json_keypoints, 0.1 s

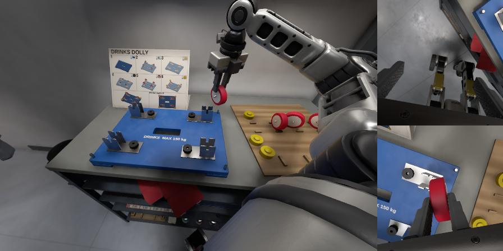R 412 -388 1054, 18 -4 -98, -13 -99 1, 25. L 359 179 1108, 0 0 -100, 0 -100 0, 110. Base. Head -34 42. Camera 109 -47 1260, 62 -42 -67, -56 -83 0
{"right": {"points": [390.0, -383.7, 1172.1, 414.6, -366.2, 1053.9, 408.8, -410.3, 1054.5]}, "left": {"points": [358.7, 178.9, 1228.3, 358.8, 114.0, 1108.2, 358.7, 244.0, 1108.3]}, "base": [0.0, 0.0, 0.000], "head": [-0.593, 0.731]}

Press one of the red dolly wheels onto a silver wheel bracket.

{"right": {"points": [426.1, -346.5, 1180.8, 447.5, -336.3, 1062.7, 447.8, -356.3, 1062.8]}, "left": {"points": [358.7, 179.2, 1228.3, 358.7, 114.1, 1108.3, 358.7, 244.1, 1108.3]}}
